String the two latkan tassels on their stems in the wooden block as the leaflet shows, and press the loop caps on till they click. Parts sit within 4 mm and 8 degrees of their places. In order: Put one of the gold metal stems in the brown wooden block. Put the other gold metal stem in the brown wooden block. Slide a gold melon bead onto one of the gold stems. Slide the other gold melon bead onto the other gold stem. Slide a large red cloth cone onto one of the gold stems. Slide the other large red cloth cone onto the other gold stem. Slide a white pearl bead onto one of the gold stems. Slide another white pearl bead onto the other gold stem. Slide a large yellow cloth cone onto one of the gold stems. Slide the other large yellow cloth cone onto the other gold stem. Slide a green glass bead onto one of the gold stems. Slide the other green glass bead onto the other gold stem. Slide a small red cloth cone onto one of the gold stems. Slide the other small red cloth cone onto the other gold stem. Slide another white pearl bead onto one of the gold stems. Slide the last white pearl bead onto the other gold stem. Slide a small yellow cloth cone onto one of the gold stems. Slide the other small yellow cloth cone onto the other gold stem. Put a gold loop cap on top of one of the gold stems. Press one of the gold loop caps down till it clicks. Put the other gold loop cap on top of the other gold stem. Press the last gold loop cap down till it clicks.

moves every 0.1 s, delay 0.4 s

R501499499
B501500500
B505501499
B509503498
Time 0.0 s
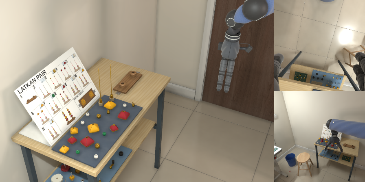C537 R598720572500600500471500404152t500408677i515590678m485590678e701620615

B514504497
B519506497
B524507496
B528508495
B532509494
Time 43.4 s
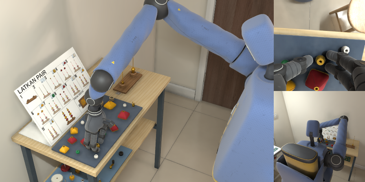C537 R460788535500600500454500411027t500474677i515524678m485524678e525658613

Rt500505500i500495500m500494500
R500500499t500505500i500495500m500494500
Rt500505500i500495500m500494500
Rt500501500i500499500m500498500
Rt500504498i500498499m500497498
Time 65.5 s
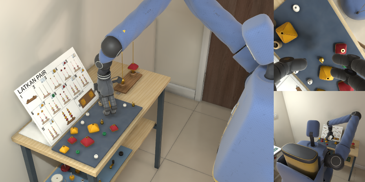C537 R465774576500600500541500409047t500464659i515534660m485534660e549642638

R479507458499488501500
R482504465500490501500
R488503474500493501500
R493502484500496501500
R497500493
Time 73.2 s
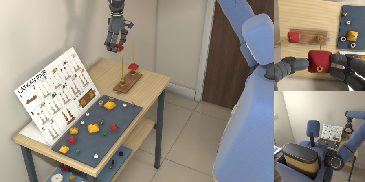C537 R478733652500600500455500411041t500468659i515531660m485531660e588631665

R511500494
R514501492
R514502492
R508503495499499499500
R503504497
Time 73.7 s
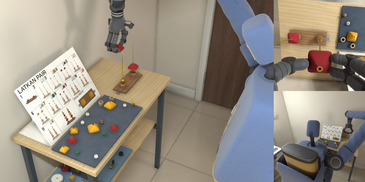C537 R479733651500600500455500411041t500467659i515531660m485531660e589631666

R500506499
R501509499
R501517499e496509506
R501526499e495513508
R500533499e493518510
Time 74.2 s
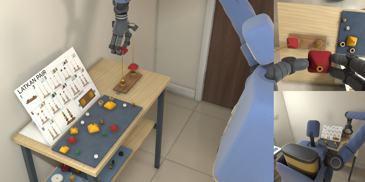C537 R484735649500600500455500410041t500468659i515531660m485531660e592632668

R500536499e492520511
R501536499
R501531498t500506497
R501523498
R500513498501500501500t500504498i500497499m500497499
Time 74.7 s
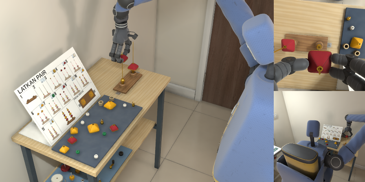C537 R484747649500600499456500410041t500468659i515531660m485531660e590637671

R500505498t500501500i500499500m500499500
Rt500499500i500501500m500501500
R501498499t500497500i500502500m500502500
Rt500496500i500504501m500504500
Rt500496501m500504501
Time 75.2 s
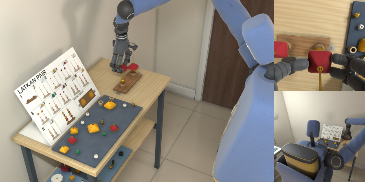C537 R484762649500600500455500410041t500468659i515532660m485531661e587645675

hold
Rm500501501
hold
hold
R501494498
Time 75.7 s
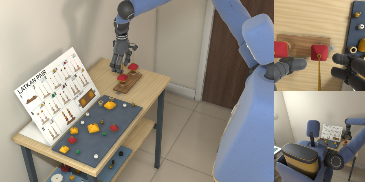C537 R484762649500600500456500410049t500463660i515535661m485535661e587645676

R504490497t500505499i500496499m500496499
R514488492t500513498i500488498m500488498e511494502
R524490486i500489499e517494505
R531495477t500506499i500488499m500489499e518497508
R530502470t500503500i500495500m500495500e512501507
R516514464499499499500i500496500m500495500e495506501
R499524461499498499500i500498500e477510495
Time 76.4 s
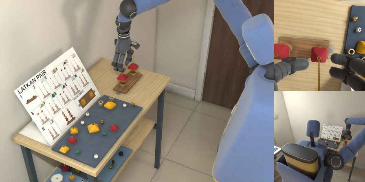C537 R488759647500600500456500410035t500471659i515528660m485529661e589643676

R488529461500497499500t500503500
R485529461500497500500t500500499
R486529461t500502498i500498499m500498499
R487527463499498501500t500501500i500499500m500499500e467516488
R489523467499497501500t500502500i500499500m500498500e472513488
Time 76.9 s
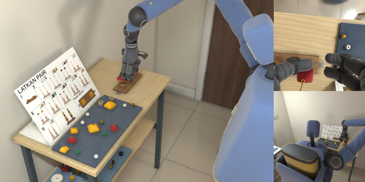C537 R495766630500600500457500410021t500476659i515520660m485520660e590643676

R491520472t500502501i500501501m500501501e476512490
R493514480500499501500m500501500
R496507489m500501500
R499502495
hold
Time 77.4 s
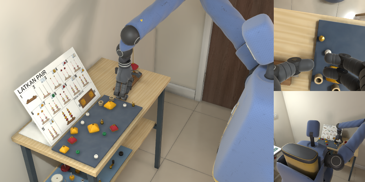C537 R488781612500600500461500408017t500478658i515519660m485518660e572650669

hold
hold
R500503499
R500509499500499500500
R500515500
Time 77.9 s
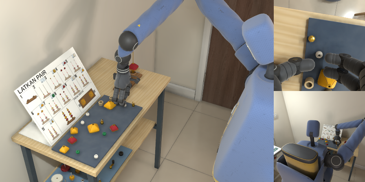C537 R486784607500600500462500408017t500480659i515519660m485519660e567652667

R500517500500500500500
R500514499
R501509498
hold
hold
R500499499t500504500i500496500m500496500
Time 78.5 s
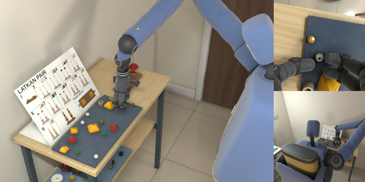C537 R486790608500600500462500407017t500480659i515519660m485519660e565656668

Rt500505500i500495500m500495500
Ri500495500m500495500
Rt500499500i500500499m500500499
Rt500500499i500499499m500501499
hold
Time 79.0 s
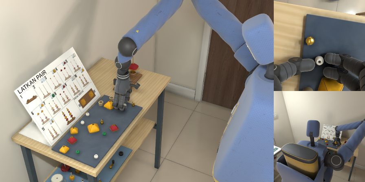C537 R486793608500600500462500407015t500480658i515519660m485518660e564658668

Rt500502499i500498499m500499500
Ri500498500
hold
hold
R501495499
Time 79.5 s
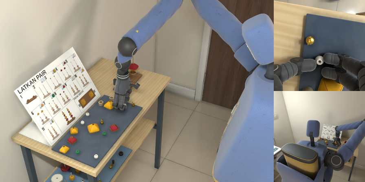C537 R486793608500600500462500407011t500483658i515517660m485516659e564658668

R501489499i500498499e503494499
R501479501t500501500e507488498
R501470505e512485500
R502462515500501500500e520483504
R503456524e527481507
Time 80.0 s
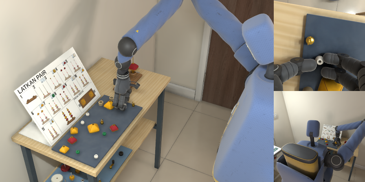C537 R486792608500600500462500407009t500483658i515516660m485514659e564657668

R504453530e529480507
R504453530500501499500e528481506
R504453530500502499500e526481504
R504453531e526481502
R504453530501501500500e524482500
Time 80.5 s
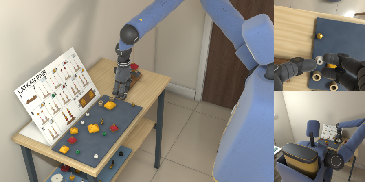C537 R487776614499600500461500408009t500483658i515516660m485514659e574648669

R504453531501502500500e522482498
R504453532501502499500e520482496
R505455533e518484495
R505461536501501499500e516488497
R506468543501502500500e515491500
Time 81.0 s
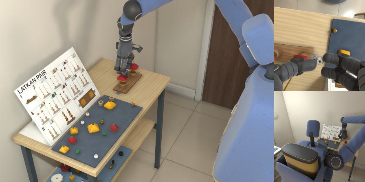C537 R489751631499600499460499409009t500483658i515516660m485514659e589637671

R506481549501502500500e513497504
R507493552501502499500e509503507
R506501548e505507508
R505505541501501500500e504508508
R504505528
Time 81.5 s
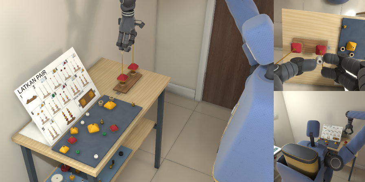C537 R492730651499600499457499410009t500483658i515516660m485514659e601629670

R503502516
R501500506
hold
hold
hold
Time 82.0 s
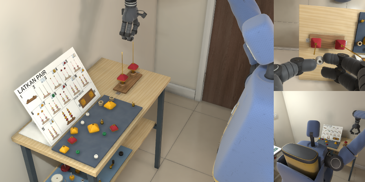C537 R495730673500600499455499411009t500483658i515516660m485514659e606632674

R502503498
R504508498
R503511499
R502511499
R501509499
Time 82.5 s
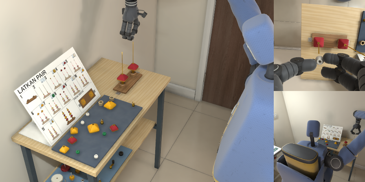C537 R495731676500600500455500411009t500483658i515516660m485514659e606632674

R500506498
R500504498
R500506498
R501515499
R501524499e495512507
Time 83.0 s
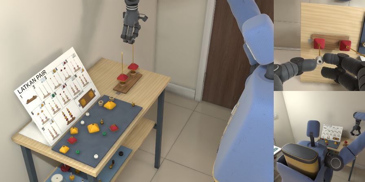C537 R496736676500600500455500411009t500483658i515516660m485514659e606635677

R501532499e494515509
R500534498e494518511
R501533499e494519511
R501530499
R501522499
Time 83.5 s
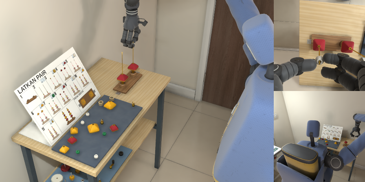C537 R496744676500600500455500411009t500483658i515516660m485514659e605638679

R500513498
R500504498t500501500i500499500
Rt500499500i500501500m500501500
Rt500498500i500502500m500503500
Rt500496500i500504500m500504500
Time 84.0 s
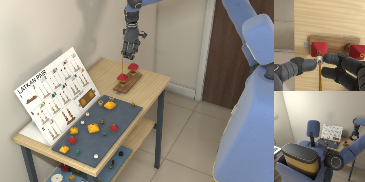C537 R496760676500600500455500411009t500483658i515516660m485514659e603646684

Rt500496500i500504500m500504500
Rm500503500
Ri500501500m500502501
Rm500502501
hold
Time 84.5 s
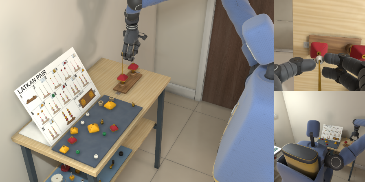C537 R496762676500600500455500411014t500481659i515518660m485517659e603647684

hold
R504494498
R509490495t500501500
R520488489i500499500m500499500
R529489482e523495505
R532492471e522495504
R527495460i500499500e515497503
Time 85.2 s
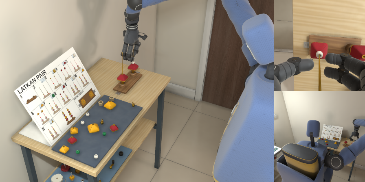C537 R496762676500600500455500411020t500478659i515521660m485520660e604647684

R510501452e495499498
R492506448e475499491
R482509447e465499487
R481509447e463501486
R481507448e464501486
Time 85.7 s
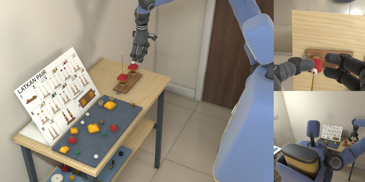C537 R508758666499600500455500411018t500479659i515520660m485520660e614644686

R482507447e464502485
R482508447e463503483
R482509447e463504482
R481508447e462505480
R481508448e462505478
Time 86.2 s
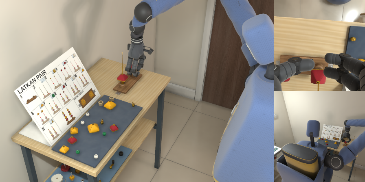C537 R503762640500600501455501411018t500479659i515519660m485519660e598642679

R481508448e462506476
R481508447e462506475
R482508448e463507474
R482508447e464508472
R482509447e464510470
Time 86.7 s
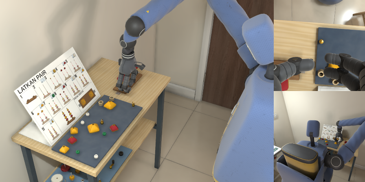C537 R491768610500600501455501411018t500479659i515519660m485519660e577642667

R481508447e465509468
R482508448e467509467
R482508448e468511466
R482508447e468512463
R482508449e470512463
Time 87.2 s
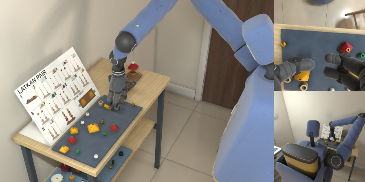C537 R481773582500600500455501411018t500479659i515519660m485519660e556644650

R481508448e471512461
R482508448e472513459
R482509447e474514458
R482508449e477514458
R484507454e480513461
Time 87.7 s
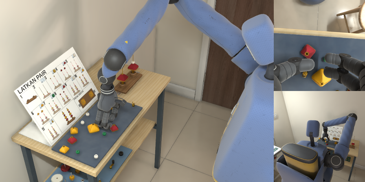C537 R470778555500600500455501411018t500479659i515519660m485519660e539649630

R486506460e484512466
R491504472e489509477
R495503482e493507486
R498500493
hold
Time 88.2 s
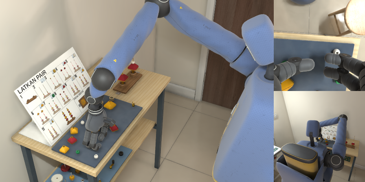C537 R460783528501600500455501411018t500479659i515519660m485519660e525655607

hold
R501499499500501500500
hold
R500499499500500500500
hold
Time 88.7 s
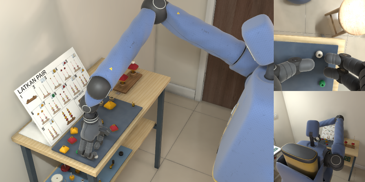C537 R457784520500600500455500411018t500479659i515519660m485519660e522657600

R501503500
R502508500
R501514499
R501518499
R501515499
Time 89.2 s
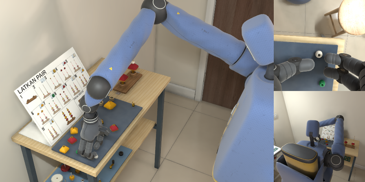C537 R457784520500600500454500411018t500479659i515519660m485519660e522657600

R501509500
R501503499
hold
R501499499
Rt500504500i500496500m500496500
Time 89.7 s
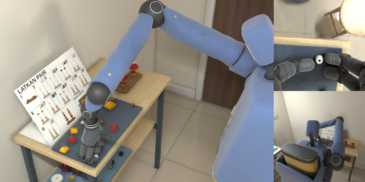C537 R457792520500600500454500411018t500479659i515519660m485519660e520662600

Rt500505500i500495500m500495500
Ri500495500m500495500
Rt500501500i500499500m500499500
Rt500500499i500499499m500500499
hold
Rt500502499i500497499m500499500
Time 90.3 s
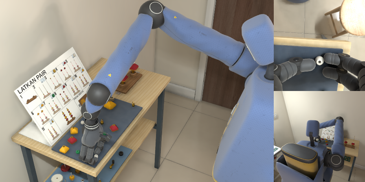C537 R457793520500600500454500411012t500482659i515517660m485517660e520663601

hold
Rm500499500
hold
Rm500499500
hold
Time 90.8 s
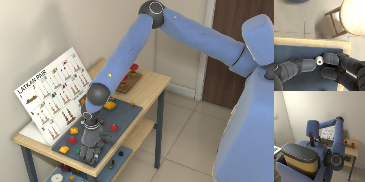C537 R457793520500600500454500411010t500482658i515516660m485515659e520663601

hold
hold
hold
R501499500
hold
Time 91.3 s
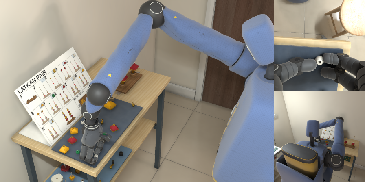C537 R457793520500600500454500411009t500483658i515515660m485513660e520663601

hold
R500500500
hold
R501499500
R501495499
R501489500e503493499
R501481504e506488502
R503475511e509485509
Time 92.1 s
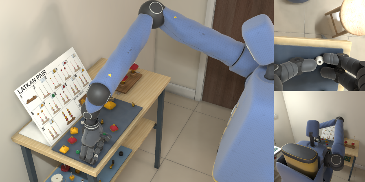C537 R457793520500600500454500411009t500483658i515515660m485513660e520663601

R505472525e514483522
R507473539e518483532
R508475547e521484537
R509475549e523484538
R509475549e524484536
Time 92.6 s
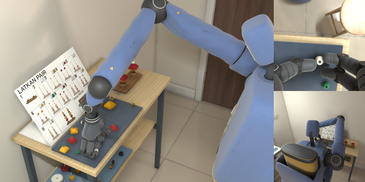C537 R458785523500600500454500411009t500483658i515515661m485513660e523657602

R509475548e525485534
R509475548e526485532
R509476547e526486530
R509475549e527486529
R509476548e527488527
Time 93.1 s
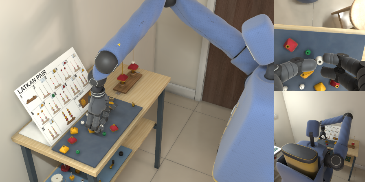C537 R463772549500600500454499411009t500483658i515515661m485513660e535648622

R509475548e528488525
R508475548e528488523
R508475548e527489522
R509475547e527490520
R509476548e527490518
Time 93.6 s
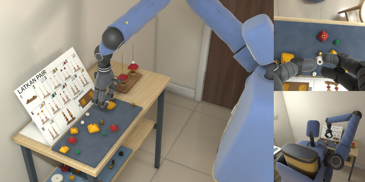C537 R468759575500600499454499411009t500483658i515515661m485513660e551639639

R509475548e527491516
R509475547e525491514
R509476547e524492513
R508476548e523492511
R508476549e522493510
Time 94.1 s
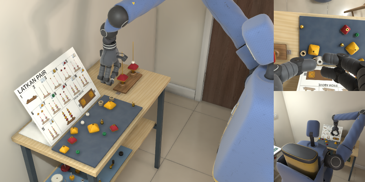C537 R472746602500600499454499411009t500483658i515515661m485513660e568633651

R510479550e521495510
R510483550i500497499e519497510
R508490544e514500509
R507495539e510501508
R505499527
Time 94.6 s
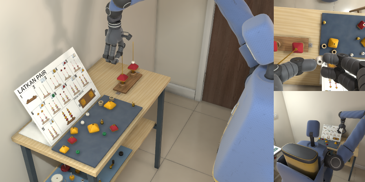C537 R477734628500600499454499411009t500483658i515515661m485513660e582628658

R503499516
R502499506
R501499501
hold
hold
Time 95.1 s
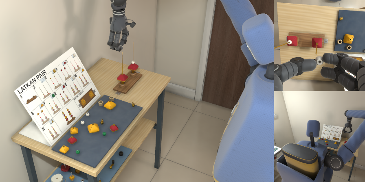C537 R481730649500600499454499411009t500483658i515515661m485513660e591627663

hold
hold
R500498497
hold
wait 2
R502503498
